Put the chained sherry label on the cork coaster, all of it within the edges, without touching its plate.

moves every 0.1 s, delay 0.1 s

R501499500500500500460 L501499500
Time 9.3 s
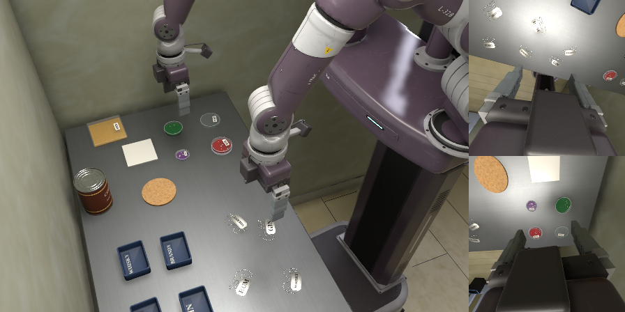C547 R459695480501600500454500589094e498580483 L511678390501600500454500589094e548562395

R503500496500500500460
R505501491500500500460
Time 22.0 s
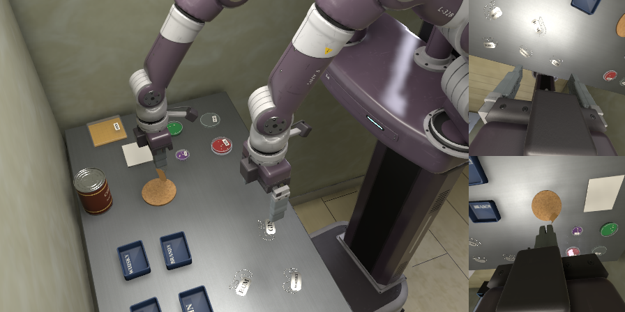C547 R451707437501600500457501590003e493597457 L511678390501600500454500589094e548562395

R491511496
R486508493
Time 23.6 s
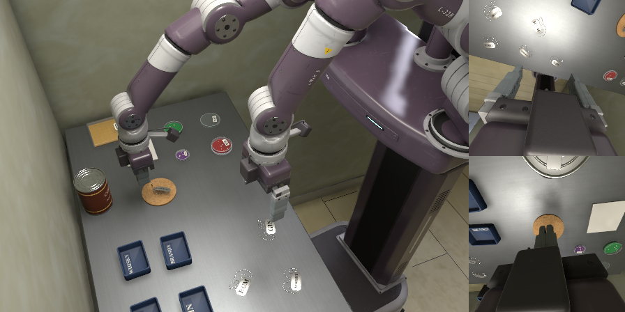C547 R440718432500600500457500590003e488615455 L511678390501600500454500589094e548562395

hold
R501500500
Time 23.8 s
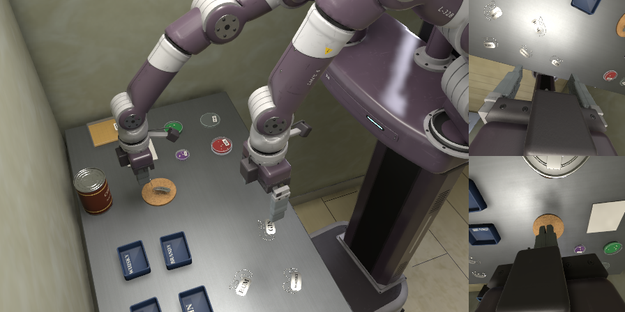C547 R441718432500600500457500590003e488615455 L511678390501600500454500589094e548562395

R501504500
R502508500
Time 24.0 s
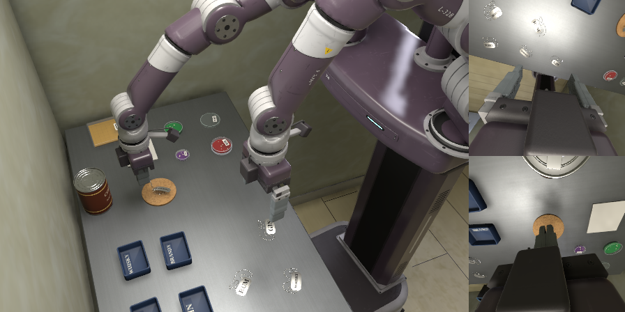C547 R440719432500600500457500590003e488615455 L511678390501600500454500589094e548562395

R502512500
R502513500
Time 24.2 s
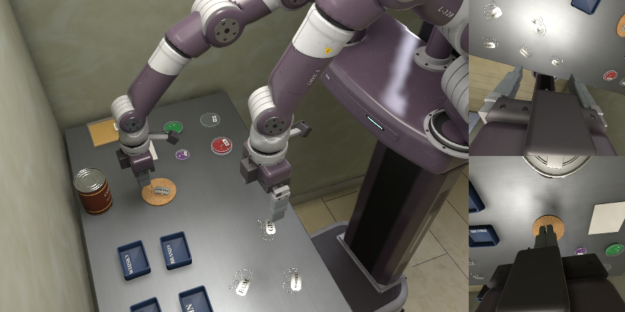C547 R441721432500600500457500590003e488617455 L511678390501600500454500589094e548562395

R502514501
R502513501
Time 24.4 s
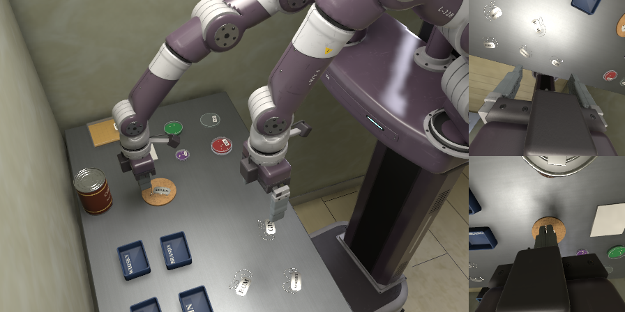C547 R441724432500600500457500590003e488620455 L511678390501600500454500589094e548562395

R502513501
R501510500500500500513
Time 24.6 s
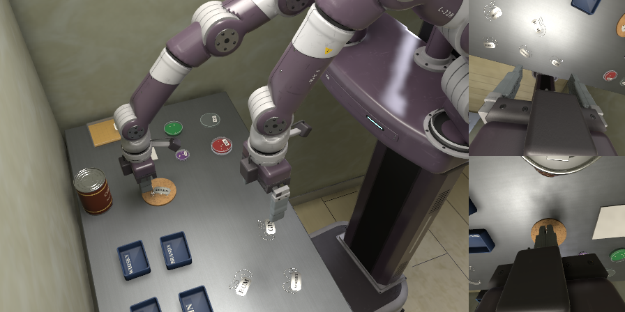C547 R441727433501600500457500590003e488623455 L511678390501600500454500589094e548562395

R501506500
hold
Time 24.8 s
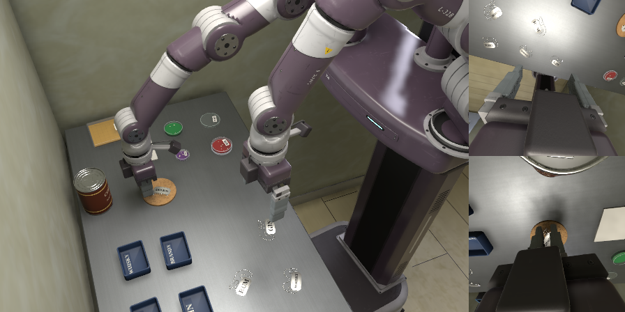C547 R441729433501600501457500590016e488625455 L511678390501600500454500589094e548562395

hold
hold
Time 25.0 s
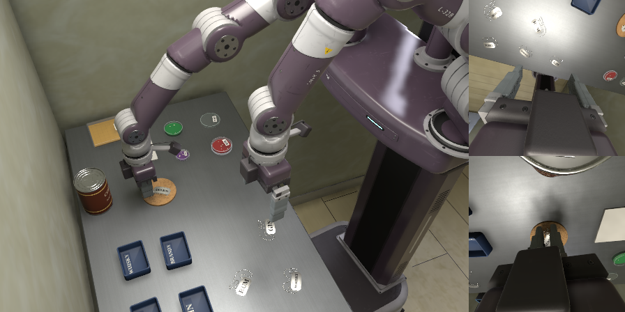C547 R441730433501600501457500590016e488626455 L511678390501600500454500589094e548562395

hold
R501498500
R501493500
R502486500
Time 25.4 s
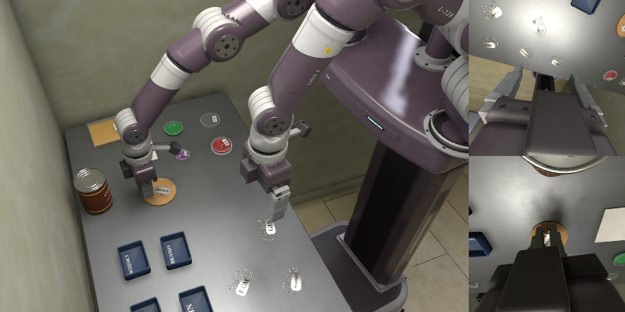C547 R441730433501600500457500590016e488626455 L511678390501600500454500589094e548562395

R501476500
R501468500500500500540
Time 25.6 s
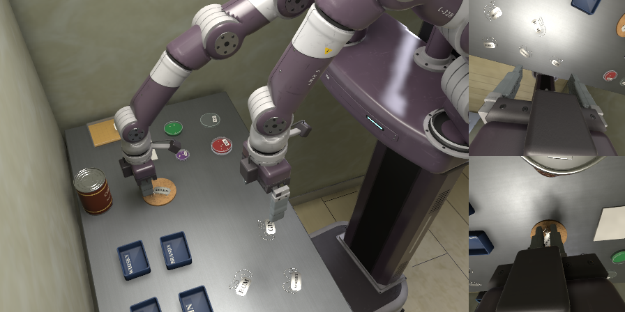C547 R441727433501600500457500590016e488623455 L511678390501600500454500589094e548562395

R501460500500500500540
R501456500500500500540
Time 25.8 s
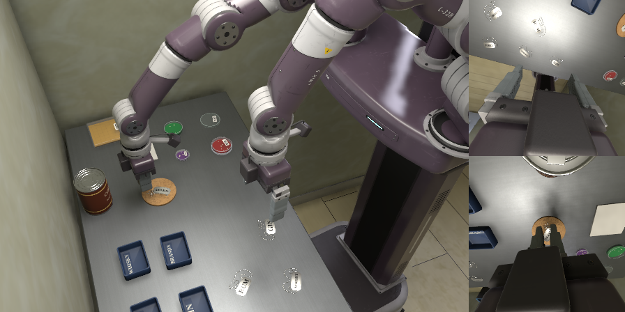C547 R441721433500600500457500590021e488617455 L511678390501600500454500589094e548562395

R501457500500500500540
R501462500500500499534
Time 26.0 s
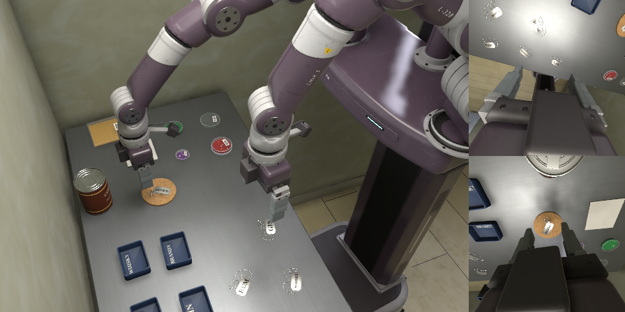C547 R441712432500600500457500590061e489609455 L511678390501600500454500589094e548562395

R501472500
R501481500
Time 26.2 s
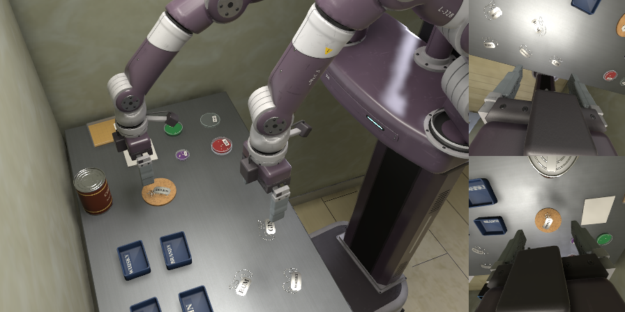C547 R441704432500600500457500590094e490603456 L511678390501600500454500589094e548562395

R501490500501500500500
R501496500
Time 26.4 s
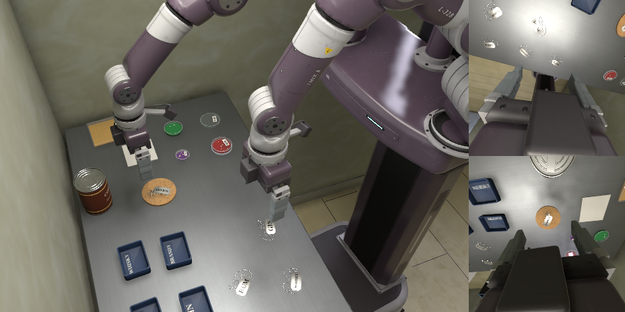C547 R441700432501600500457500590094e490600456 L511678390501600500454500589094e548562395

hold
hold
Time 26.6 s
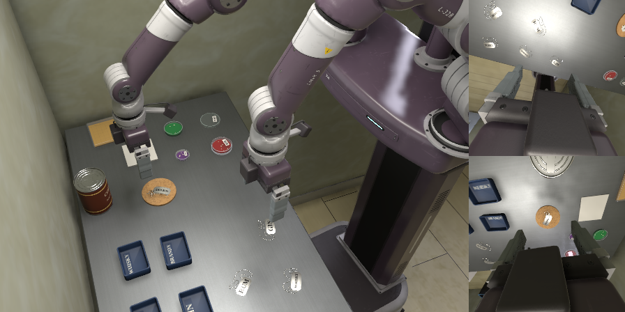C547 R441700432500600501457500590094e491599456 L511678390501600500454500589094e548562395

hold
hold
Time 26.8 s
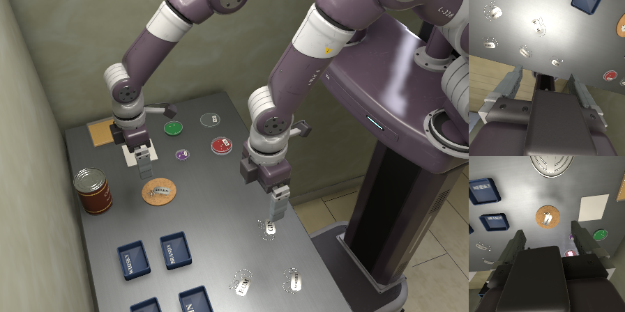C547 R441700432500600501457500590094e491600456 L511678390501600500454500589094e548562395

hold
hold
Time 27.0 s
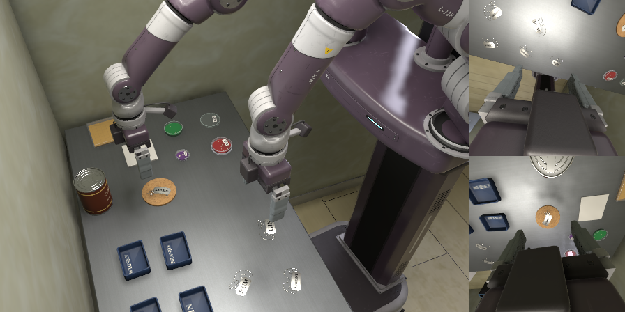C547 R441700432500600501457500590094e491600456 L511678390501600500454500589094e548562395

hold
hold
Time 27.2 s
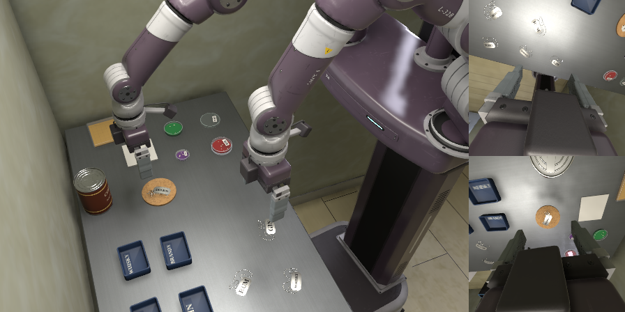C547 R441700432500600501457500590094e491600456 L511678390501600500454500589094e548562395

hold
hold
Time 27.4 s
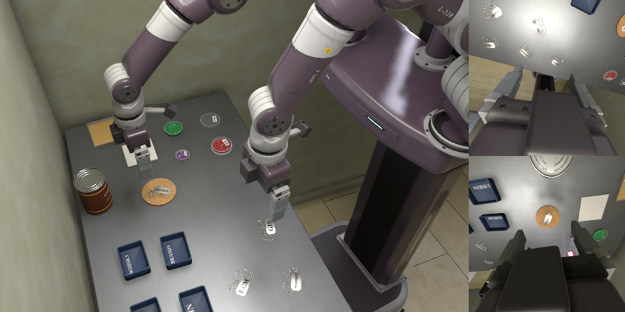C547 R441700432500600501457500590094e491600456 L511678390501600500454500589094e548562395

done
